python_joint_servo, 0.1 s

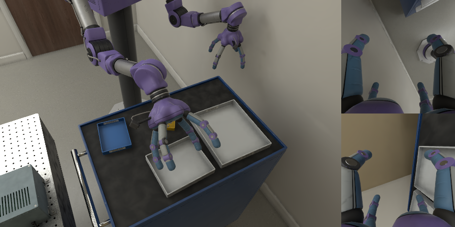R joints 50 16 63 19 -66 -105, 925 -493 1105, 81 -27 -52, -12 80 -59, 186, tips 0 -103 179, 103 0 179, 0 103 179, -103 0 179. L joints 27 0 92 106 164 -164, 604 258 891, 0 0 -100, 0 -100 0, 195, tips 0 110 179, 110 0 179, 0 -110 179, -110 0 179. Camera 1148 -818 1756, -43 48 -76, 73 68 2
right.servo_j([0.871, 0.285, 1.104, 0.327, -1.144, -1.827])
right.gripper.move(0.186)
right.move_thumb(0.000, -0.103, 0.179)
right.move_index(0.103, 0.000, 0.179)
right.move_middle(0.000, 0.103, 0.179)
right.move_ring(-0.103, 0.000, 0.179)
left.servo_j([0.467, -0.001, 1.597, 1.843, 2.860, -2.867])
left.gripper.move(0.195)
left.move_thumb(0.000, 0.110, 0.179)
left.move_index(0.110, 0.000, 0.179)
left.move_middle(0.000, -0.110, 0.179)
left.move_ring(-0.110, 0.000, 0.179)

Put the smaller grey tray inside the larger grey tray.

right.servo_j([0.889, 0.271, 1.076, 0.313, -1.152, -1.840])
right.move_thumb(0.000, -0.102, 0.179)
left.servo_j([0.466, 0.000, 1.598, 1.846, 2.861, -2.866])
